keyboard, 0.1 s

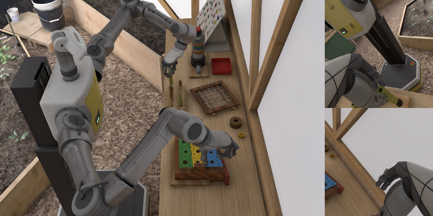R 114 925 732, 0 100 0, 95 0 32, 66, tips 12 10 134, 25 92 135, 7 92 135, -11 43 71. L -38 1128 1456, 0 100 0, 78 0 63, 12, tips 16 -35 134, 25 -65 136, 7 -63 135, -11 -44 66. Base. Camera 1268, -5 69 73, 100 7 0

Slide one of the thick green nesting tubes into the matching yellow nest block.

L> d2 r19 s8 e1 x12 thumb 0 -1 -1 ring 0 0 -1
